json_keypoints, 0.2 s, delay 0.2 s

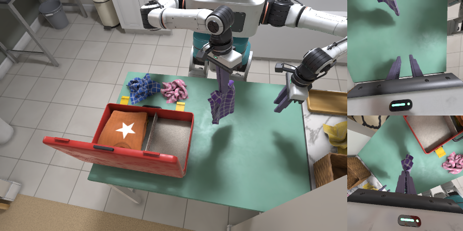R 483 82 285, 13 16 -98, -60 -77 -20, 3. L 417 304 152, 2 -13 -99, -99 -11 0, 30. Base. Camera 979 109 932, -46 -23 -86, -29 95 -9
{"right": {"points": [467.8, 62.4, 402.5, 489.8, 90.7, 287.4, 476.0, 72.9, 282.7]}, "left": {"points": [414.3, 319.5, 270.7, 391.7, 301.0, 151.7, 441.4, 306.5, 151.9]}, "base": [0.0, 0.0, 0.000]}

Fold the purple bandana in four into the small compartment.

{"right": {"points": [472.0, 57.6, 410.7, 496.2, 82.9, 295.5, 481.8, 69.6, 291.3]}, "left": {"points": [414.3, 319.3, 270.8, 391.7, 300.9, 151.8, 441.3, 306.4, 152.0]}, "base": [0.2, -0.1, 0.000]}
